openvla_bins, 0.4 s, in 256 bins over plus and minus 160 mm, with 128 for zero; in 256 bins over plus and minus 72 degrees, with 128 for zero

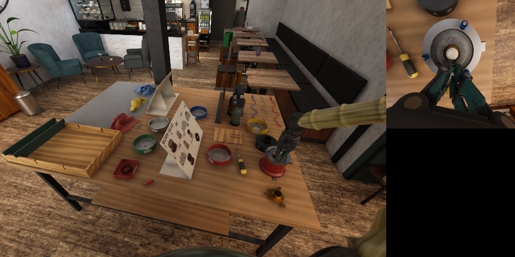R 465 148 861, 0 76 65, 80 39 -46, 8. Base. Head -16 40. Camera 818, 0 -77 -64

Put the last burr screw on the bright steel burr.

130 130 130 128 128 128 0 128 128 128 128 128
